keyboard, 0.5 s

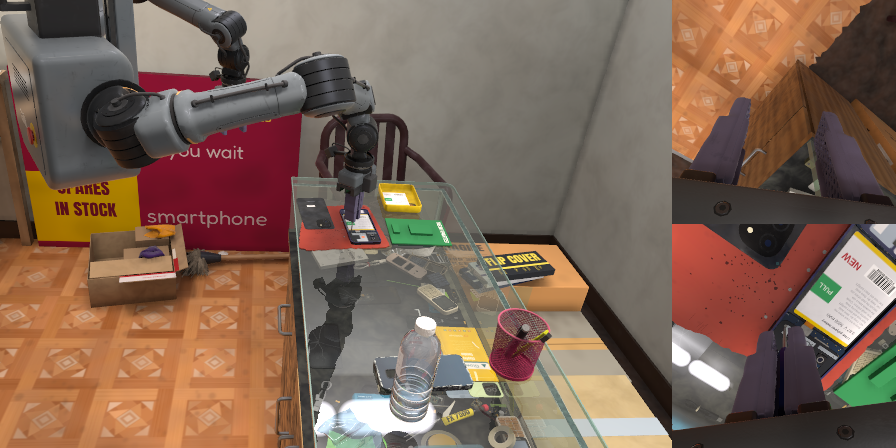R 105 702 1269, 0 100 0, 55 0 83, 9. L -235 662 1650, 0 100 -1, 83 0 56, 50. Base. Camera 1723, 5 50 87, 100 -9 0

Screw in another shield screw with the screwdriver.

R> f3 x9
